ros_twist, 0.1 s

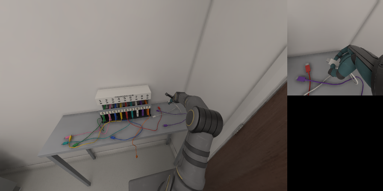R 599 -211 964, 31 29 -90, 67 -75 -1, 5, tips 14 25 90, 15 50 92, 6 37 53. Base. Camera 25 140 1503, 79 -17 -59, -21 -98 0

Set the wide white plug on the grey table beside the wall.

twist: {linear: {x: 0.064, y: -0.082, z: -0.052}, angular: {x: 0.01, y: -0.01, z: -0.92}}
gripper: {position: 0.000}
thumb: {thumb_x: 0.000, thumb_y: 0.000, thumb_z: 0.000}
index: {index_x: 0.000, index_y: 0.000, index_z: 0.000}
middle: {middle_x: 0.000, middle_y: 0.000, middle_z: 0.000}
cmd_vel: {linear: {x: 0.000, y: 0.000}, angular: {z: 0.00}}
